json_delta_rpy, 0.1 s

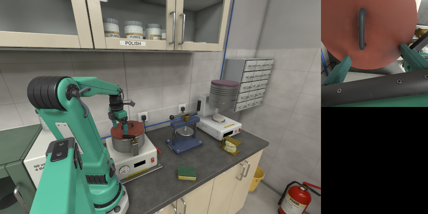R 123 216 249, 2 4 -100, 30 -95 -3, 106. Camera 24 -438 625, 44 82 -37, 88 -47 0

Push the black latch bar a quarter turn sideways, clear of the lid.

{"arm": {"position": {"x": -1.1, "y": -6.4, "z": 0.1}, "grip": 1.00}}
